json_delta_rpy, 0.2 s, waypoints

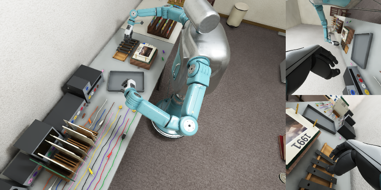R 526 -381 116, 0 0 -100, 44 90 0, 27, tips 15 26 124, 24 68 125, 6 69 125. L 469 288 301, 61 -33 -72, 26 94 -21, 15, tips 15 -32 124, 23 -62 126, 6 -62 126. Base. Camera 348 867 1110, 0 -56 -83, -100 -8 5

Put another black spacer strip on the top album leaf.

{"right": {"position": {"x": -0.4, "y": -0.1, "z": 0.3}, "rotation": {"roll": 0.0, "pitch": -0.1, "yaw": 0.0}, "thumb": {"thumb_x": 0.1, "thumb_y": -0.2, "thumb_z": 0.0}, "index": {"index_x": 0.0, "index_y": -0.3, "index_z": 0.0}, "middle": {"middle_x": 0.0, "middle_y": 0.1, "middle_z": 0.0}}, "left": {"position": {"x": -0.4, "y": 0.0, "z": 0.0}, "rotation": {"roll": 0.1, "pitch": 0.0, "yaw": 0.0}, "thumb": {"thumb_x": 0.1, "thumb_y": 0.2, "thumb_z": 0.0}, "index": {"index_x": 0.0, "index_y": -0.1, "index_z": 0.0}, "middle": {"middle_x": 0.0, "middle_y": 0.2, "middle_z": 0.2}}, "base": {"forward": -2.0, "left": -13.7, "turn_left": 4.7}}
